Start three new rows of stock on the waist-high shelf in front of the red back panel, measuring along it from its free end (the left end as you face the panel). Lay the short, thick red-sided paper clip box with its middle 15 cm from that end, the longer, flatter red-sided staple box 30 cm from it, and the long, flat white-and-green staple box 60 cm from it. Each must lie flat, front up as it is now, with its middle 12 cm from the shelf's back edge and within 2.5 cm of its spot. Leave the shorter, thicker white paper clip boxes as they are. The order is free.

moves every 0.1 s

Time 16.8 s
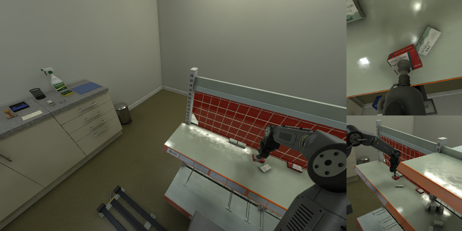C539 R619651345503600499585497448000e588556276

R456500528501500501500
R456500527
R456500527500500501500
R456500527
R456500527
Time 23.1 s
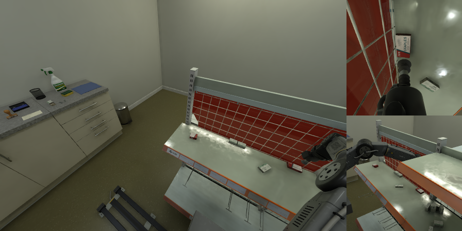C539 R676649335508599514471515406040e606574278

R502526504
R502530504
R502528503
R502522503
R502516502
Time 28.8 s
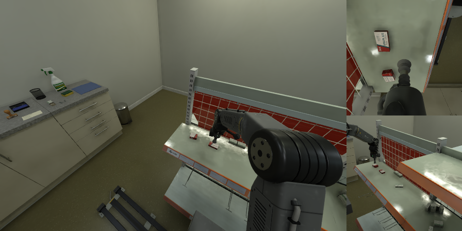C539 R560639360500600500470500405040e555550282

hold
hold
hold
hold
hold
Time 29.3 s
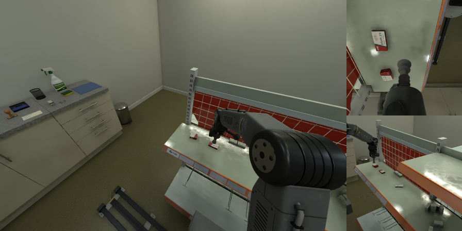C539 R560638359500600500470500405040e555549282

hold
hold
hold
hold
hold
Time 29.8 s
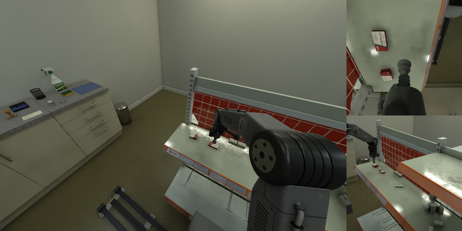C539 R560638359500600500470500405040e555549282

done
